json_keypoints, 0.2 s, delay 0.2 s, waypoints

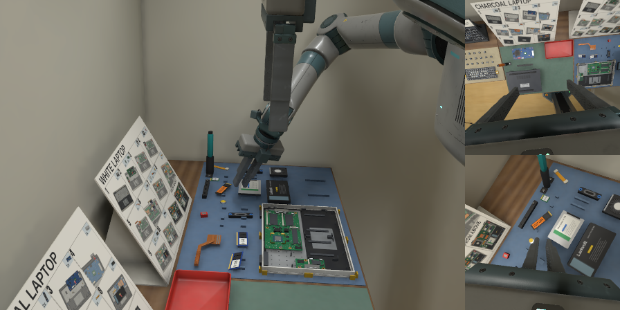R 511 -482 63, 35 -25 -90, -90 -35 -25, 19. L 486 192 513, 0 0 -100, 0 -100 0, 128. Base. Camera 551 908 736, -1 -92 -39, -100 0 3
{"right": {"points": [469.3, -452.4, 171.6, 528.7, -475.7, 68.1, 493.9, -489.2, 58.4]}, "left": {"points": [485.8, 192.4, 633.1, 485.8, 118.4, 513.1, 485.5, 266.4, 513.1]}, "base": [0.0, 0.0, 0.000]}

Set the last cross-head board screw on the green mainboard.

{"right": {"points": [579.9, -558.5, 174.5, 607.9, -572.3, 57.1, 572.1, -558.7, 53.2]}, "left": {"points": [486.0, 193.0, 632.9, 486.0, 118.9, 513.0, 485.7, 266.9, 512.8]}, "base": [-0.1, -0.5, 0.001]}
